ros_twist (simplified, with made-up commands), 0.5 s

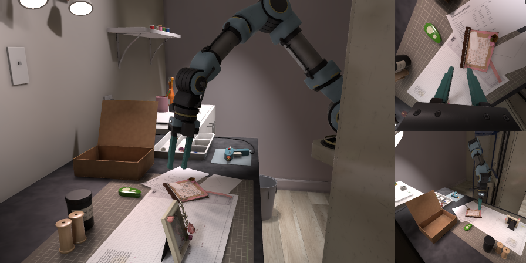R 702 -217 873, 18 -4 -98, -98 -6 -17, 33. Camera 949 588 1192, -35 -90 -25, -93 36 0

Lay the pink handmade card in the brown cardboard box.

twist: {linear: {x: 0.001, y: -0.030, z: -0.043}, angular: {x: 0.08, y: 0.08, z: -0.08}}
gripper: {position: 0.033}
